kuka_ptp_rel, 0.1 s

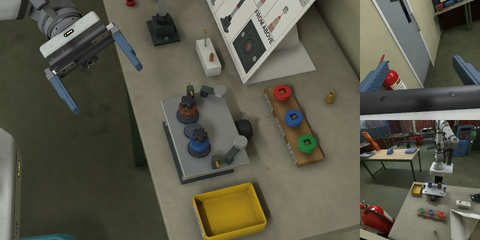R joints -31 -12 127 -84 94 -46, 417 -46 375, 42 -91 -7, -87 -38 -30, 110. Torso joints 427. Camera 457 -642 1072, 8 59 -81, 99 -14 0

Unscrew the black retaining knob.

GRIP(105.0)
